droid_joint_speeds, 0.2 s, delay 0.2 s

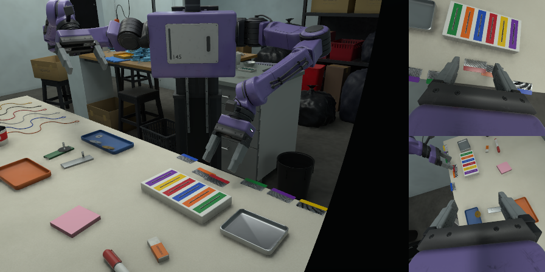R joints 146 98 54 128 84 73 -31, 470 -284 278, 55 49 -67, 68 -73 3, 94. L joints 90 40 72 90 70 38 8, 642 103 53, 49 -42 -76, -63 -77 2, 76. Torso joints 711. Camera 1421 99 461, -92 -4 -39, -4 100 -2

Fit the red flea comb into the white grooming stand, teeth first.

[0.00, -0.01, 0.00, -0.01, 0.00, -0.01, 0.00, 0.00, 0.00, -0.01, 0.00, -0.01, 0.01, 0.00, -0.01, 0.19, 0.000]
